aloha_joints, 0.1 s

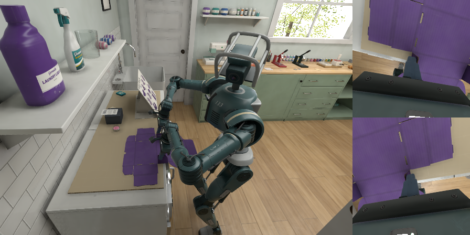R joints 82 39 -94 117 65 -81 78, 431 -116 923, 26 2 -97, 5 -100 -1, 0. L joints 82 36 -95 119 64 -84 89, 417 104 919, 26 1 -97, 6 -100 1, 0. Torso joints 416. Base. Camera 415 829 1671, -9 -83 -55, -100 8 4
[1.431, 0.631, -1.662, 2.072, 1.123, -1.458, 1.545, 0.00, 1.427, 0.683, -1.638, 2.048, 1.140, -1.415, 1.356, 0.00, 0.416, 0.000, 0.000, 0.000]

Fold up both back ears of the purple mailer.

[1.431, 0.617, -1.648, 1.981, 1.139, -1.424, 1.453, 0.00, 1.425, 0.666, -1.624, 1.969, 1.152, -1.397, 1.313, 0.00, 0.416, 0.000, 0.000, 0.000]
